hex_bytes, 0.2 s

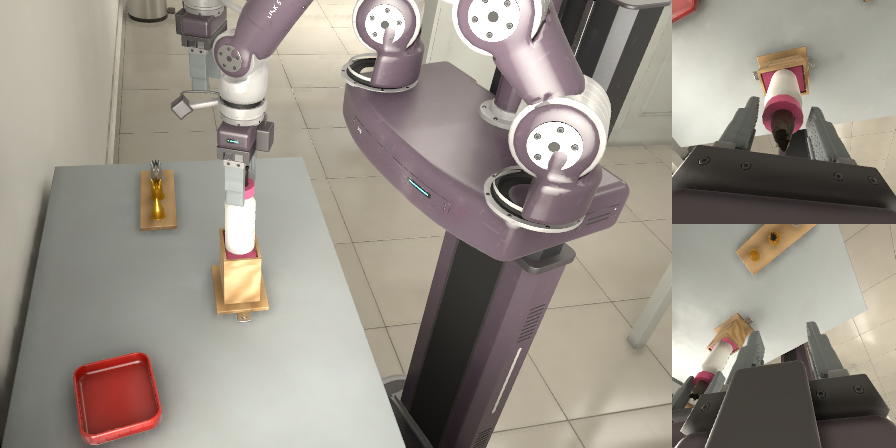R -180 502 1040, 1 100 0, 18 0 98, 54. L -91 574 817, 0 100 -1, 15 1 99, 58. Base. Camera 798, 6 61 79, 99 -10 0

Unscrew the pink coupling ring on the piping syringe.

8008008008008008006CF8027FA800800800800CEF800800800
